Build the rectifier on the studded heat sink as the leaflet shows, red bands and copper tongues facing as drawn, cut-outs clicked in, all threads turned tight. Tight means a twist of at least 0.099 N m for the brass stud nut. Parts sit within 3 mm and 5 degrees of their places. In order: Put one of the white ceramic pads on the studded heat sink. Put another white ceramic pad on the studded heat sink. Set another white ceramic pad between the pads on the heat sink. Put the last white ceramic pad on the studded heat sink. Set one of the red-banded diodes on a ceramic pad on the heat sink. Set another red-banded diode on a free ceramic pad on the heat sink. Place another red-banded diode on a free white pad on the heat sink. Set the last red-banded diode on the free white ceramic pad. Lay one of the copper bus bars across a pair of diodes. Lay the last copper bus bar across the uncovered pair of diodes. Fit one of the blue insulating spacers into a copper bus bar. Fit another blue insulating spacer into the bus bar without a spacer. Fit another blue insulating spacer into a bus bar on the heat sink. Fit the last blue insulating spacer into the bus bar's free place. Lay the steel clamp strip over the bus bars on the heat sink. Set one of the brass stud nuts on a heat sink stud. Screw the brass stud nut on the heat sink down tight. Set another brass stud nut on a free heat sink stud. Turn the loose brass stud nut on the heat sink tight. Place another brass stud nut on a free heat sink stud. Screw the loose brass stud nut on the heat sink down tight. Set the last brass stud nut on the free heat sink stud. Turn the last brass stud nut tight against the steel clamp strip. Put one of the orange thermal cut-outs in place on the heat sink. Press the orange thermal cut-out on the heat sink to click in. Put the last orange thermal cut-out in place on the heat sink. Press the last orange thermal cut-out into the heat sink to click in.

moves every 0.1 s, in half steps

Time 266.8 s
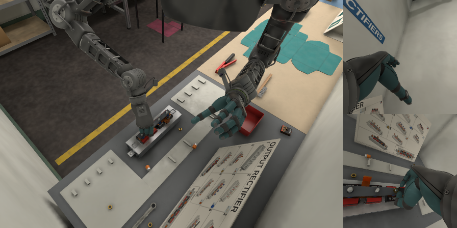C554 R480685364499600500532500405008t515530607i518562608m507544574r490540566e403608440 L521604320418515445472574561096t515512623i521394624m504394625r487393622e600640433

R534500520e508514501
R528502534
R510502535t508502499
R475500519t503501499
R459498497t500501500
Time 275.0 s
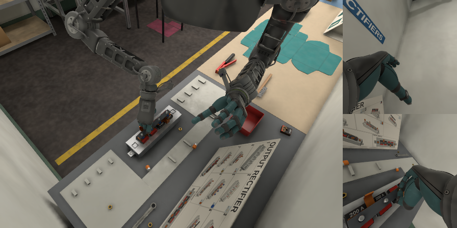C554 R481685367500600499481499402002t516535606i519558609m507545563r490543555e411619444 L521604320418515445472574561096t515512623i521394624m504394625r487393622e600640433

R498504502502508500500
R496504503500508500500
R496504503500508500500
R496504503500510500500
R496504503500510502500
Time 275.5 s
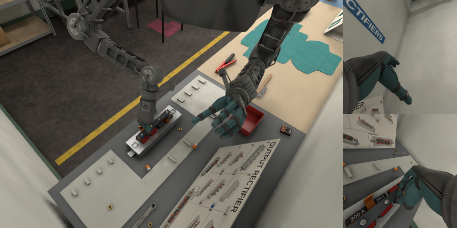C554 R481685367500600499474500403002t516535606i519558609m507545563r490543555e413620444 L521604320418515445472574561096t515512623i521394624m504394625r487393622e600640433

R496504503500508502500
R496504503502508500500
R497504505502514500500
R497504505500518500500
R497504505500516500500
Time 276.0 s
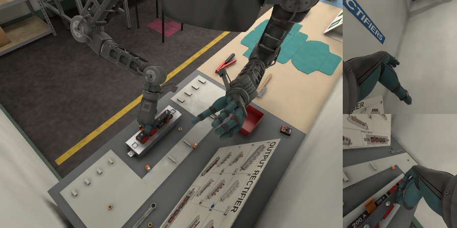C554 R481685367500600499464500407002t515535606i519559609m507545563r490543555e415623444 L521604320418515445473574561096t515512623i521394624m504394625r487393622e600640433

R497504505502512502500
R497504505502510502500
R497504505500508500500
R497504505500508500500t508523484i505477482
R497504505500508500500
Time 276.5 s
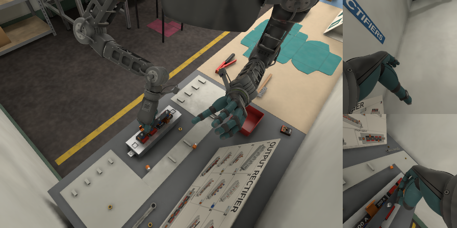C554 R481685367500600499458500409002t515535606i519559609m507545563r490543555e417625444 L521604320418515445472574561096t515512623i521394624m504394625r487393622e600640433

hold
hold
hold
R498500502500500500500
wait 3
R500500502500500500500
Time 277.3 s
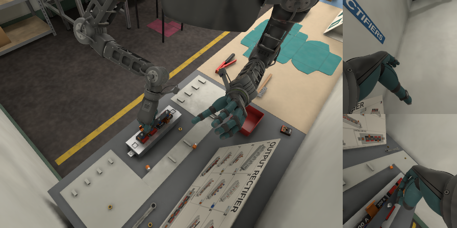C554 R481685367501600499458499409002t515535606i518559609m507545563r490543555e417625444 L521604320418515445473574561096t515512623i521394624m504394625r487393622e600640433

hold
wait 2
Rt507517490i504483489
R498502502502504500500t502505497i501494497
R497502505502504502500t500499500i500501500
Rt500496501i500504500
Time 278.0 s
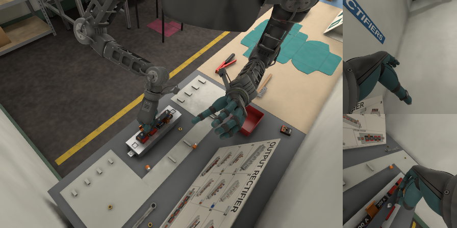C554 R481685367500600500457500410002t515535606i518559609m507545563r490543555e418625444 L521604320418515445472574561096t515512623i521394624m504394625r487393622e600640433

Rt500494501i500507500m500500501r500500501
Rt501494501i499506499m500499505r500498505
Rt501498499m500499506r500499505
Rt502500499i500500499m500500506r500499505
Ri500499500m500500506r500499506
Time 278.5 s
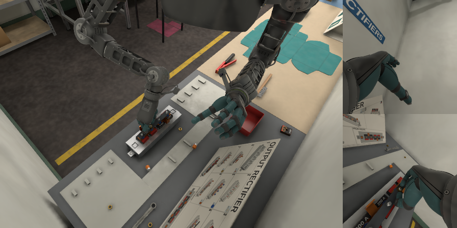C554 R481685368500600500456500410010t516530606i517565608m507544568r490541560e418625444 L521604320418515445472574561096t515512623i521394624m504394625r487393622e600640433

Rm500500505
Rm500499504r500499504
R500498500
hold
hold
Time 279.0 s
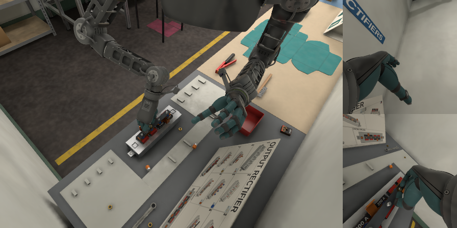C554 R481685368500600500456500410009t517530606i518565608m507543574r490540566e418625444 L521604320418515445472574561096t515512623i521394624m504394625r487393622e600640433

hold
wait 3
R500482500t500497500i500502499
R499466496
R490454479500492500500i500502500
R481456459500484500500
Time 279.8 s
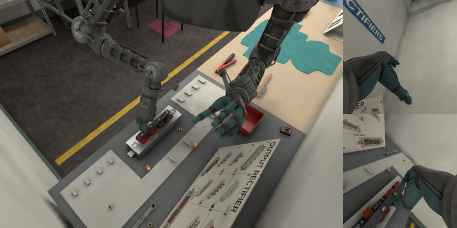C554 R479678365500600500460500408013t517527606i518567608m507543574r490540566e416624443 L521604320418515445472574561096t515512623i521394624m504394625r487393622e600640433

R467482429500474500500
R459512404500466500500e475470460
R453526395500462500500e476468454
R451528395500458500500
R453528395500456498500
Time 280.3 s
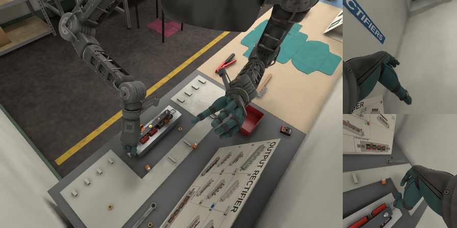C554 R468682339499600501493501400013t517527606i518567608m507543574r490540566e410616432 L521604320418515445472574561096t515512623i521394624m504394625r487393622e600640433

R455528394500456498500
R455528396498456500500
R455528396498456500500
R456528400500458498500
R457526404500462498500
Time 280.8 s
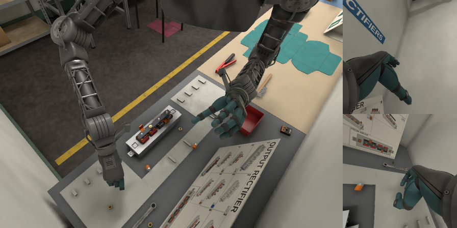C554 R456689312500600501532501405013t517527606i518567608m507543574r490540566e412610414 L521604320418515445472574561096t515512623i521394624m504394625r487393622e600640434

R458524410498468500500
R461522416498472500500
R469518428498478500500
R476516445498484500500
R484514468500490502500
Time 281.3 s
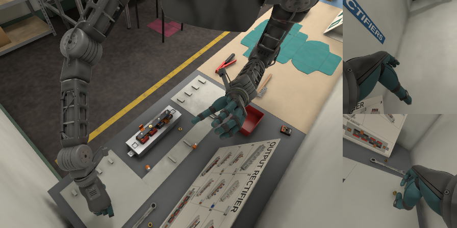C554 R448694293501600500551500414013t517527606i518567608m507543574r490540566e427609394 L521604320418515445472574561096t515512623i521394624m504394625r487393622e600640434

R491512485500494502500
R495512493
R498514498
R498510500
hold
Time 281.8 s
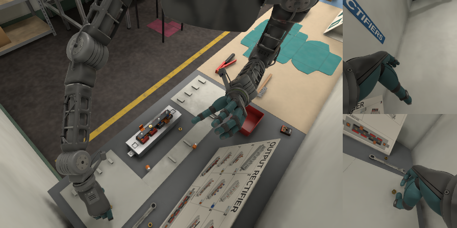C554 R447697291500600500553500415013t517527606i518567608m507543574r490540566e432610391 L521604320418515445472574561096t515512623i521394624m504394625r487393622e600640433

hold
hold
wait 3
R505506503500498500500
R509514505500494500500
R511524506500490500500
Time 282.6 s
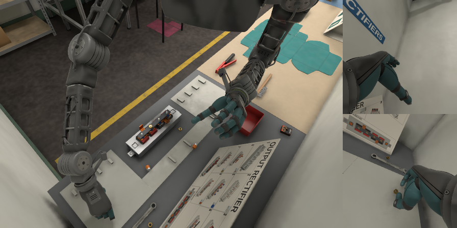C554 R448699292500600500555500417013t517527606i518567608m507543574r490540566e433610391 L521604320418515445472574561096t515512623i521394624m504394625r487393622e600640433

R509530505500490500500
R505526503500492500500
R502518500
R500510500
hold
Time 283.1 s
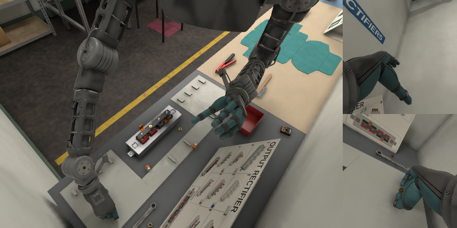C554 R449704292500600500559500419013t517527606i518567608m507543574r490540566e441612387 L521604320418515445472574561096t515512623i521394624m504394625r487393622e600640433

hold
Rt500505500i500495500
hold
Ri500495500
Ri501495500
Rt500501500i501495500
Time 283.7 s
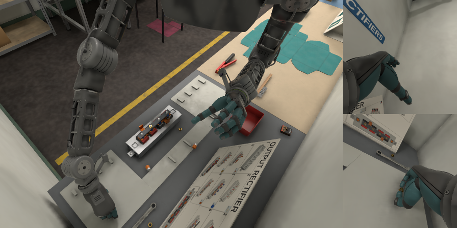C554 R449704292500600500559500419005t517532606i518561608m507543574r490540566e440612387 L521604320418515445472574561096t515512623i521394624m504394625r487393622e600640433

Rt500501500i501495500
Rt500503500i500495500
Rt500499500i500499499
Rt500502499i500498498m500500499r500500499
Rt501504498i501496497m500500497r500500497
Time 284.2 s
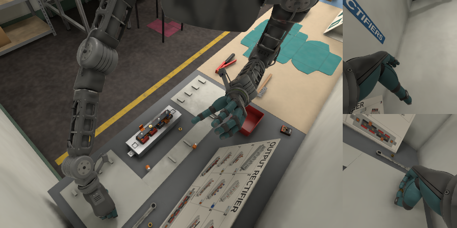C554 R449704292500600500559500419003t517532606i518557608m507543574r490540566e440612387 L521604320418515445472574561096t515512623i521394624m504394625r487393622e600640433

hold
R500500500t501504498i501495498m500500497r500500497
Rt500504498m500500497r500500497
Rm500500497
Rm500500497r500500497
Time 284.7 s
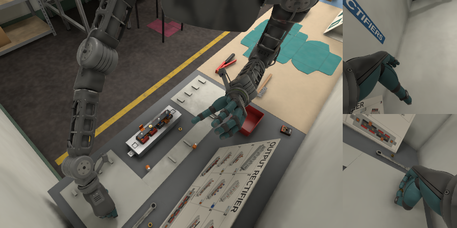C554 R449704292500600500559500419002t518533606i519557608m507544569r490540561e440612387 L521604320418515445472574561096t515512623i521394624m504394625r487393622e600640433

R500500500t499502499i500497499m500500497r500501497
R500490500r500501498
R501480504500498500500m500501499r500501500
R505476519500494500500m500500501
R515474540500490500500e429494547
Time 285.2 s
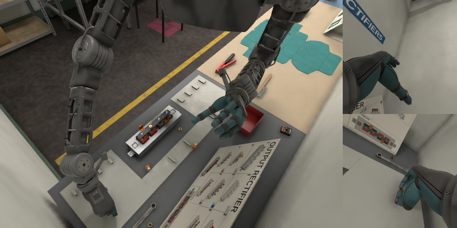C554 R450700294500600500561500421002t517534606i518557608m507544566r490541559e434612391 L521604320418515445472574561096t515512623i521394624m504394625r487393622e600640433

R526470566500482500500
R532466588500474500500
R538464603500468498500i501496498
R543462608502462498500t501503498e435480566
R543462608502460500500i501495497m500501499r500501499
